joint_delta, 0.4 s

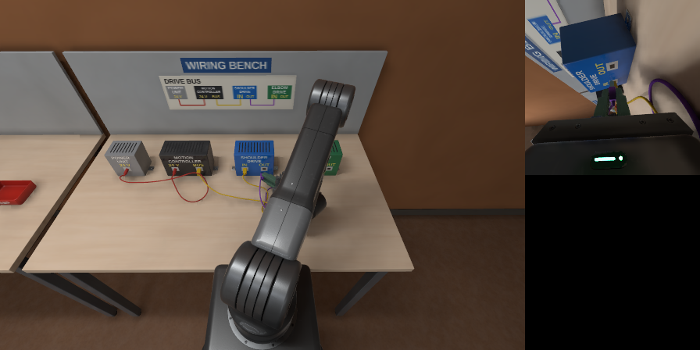R joints 24 78 110 -69 -84 90, 542 -12 61, 68 71 -15, -20 -1 -98, 12. Torso joints 537. Base. Head 0 48. Camera -89 -1 777, 67 0 -74, 0 -100 0

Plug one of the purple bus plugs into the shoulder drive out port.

R501502486498504511489 B500500500
